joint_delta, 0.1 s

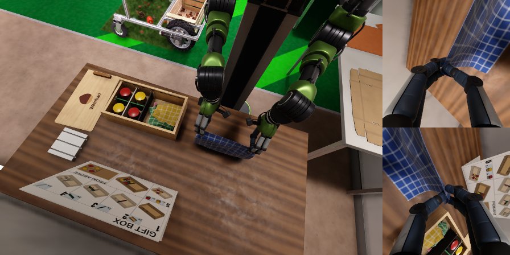R joints -11 4 90 11 -95 24, 559 -118 179, 59 2 -81, 78 -27 56, 0, tips 0 -3 146, 12 6 148, -12 3 146. L joints -14 5 90 12 -94 27, 559 93 181, 59 -2 -81, -78 -28 -56, 0, tips 0 2 145, 12 -3 148, -12 -5 147. Torso joints 842. Base. Camera 845 -106 813, -41 -8 -91, -34 94 7

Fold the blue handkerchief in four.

R506535436501517490500t500524485i500477488m500483491 L507533438502518489500t500477486i500521488m500519489 B500500500
